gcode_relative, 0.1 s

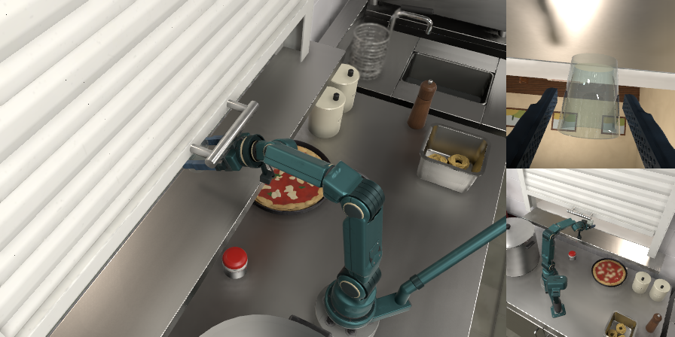R 353 245 294, 62 64 -45, -72 70 0, 67. Camera -374 345 1073, 62 -20 -76, -31 -95 0

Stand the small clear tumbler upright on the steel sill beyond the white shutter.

G91 G1 X0.0 Y0.0 Z0.0 A0.0 B0.0 C0.0 S80.0
